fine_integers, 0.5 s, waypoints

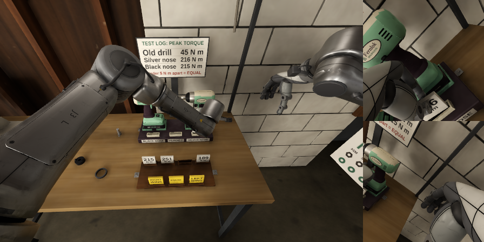R 569 -356 1242, 0 1 -100, 100 0 0, 82, tips 11 2 134, 25 100 136, 7 100 136, -11 100 131. L 691 -125 1021, 8 16 -98, -100 2 -8, 0, tips 17 -43 134, 18 -60 135, 7 -49 68, -11 -47 61. Base. Camera 141 -6 1536, 76 -3 -65, -4 -100 0
56916,-35644,124236,-22208,-22149,-113,8169,1064,202,13382,2525,9999,13557,678,9984,13583,-1107,10014,13109,69114,-12473,102052,-20887,21118,772,0,1738,-4317,13358,1781,-6038,13497,724,-4893,6756,-1094,-4664,6051,0,0,0

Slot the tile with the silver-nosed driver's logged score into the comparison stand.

56902,-35706,124228,-22214,-22282,0,8152,1111,202,13389,2529,10003,13558,681,10036,13581,-1137,10169,13084,69168,-12302,100771,-21466,21495,-306,0,2113,-7796,11508,2424,-2582,11523,718,-4854,6807,-1093,-4671,6053,0,-50,-1
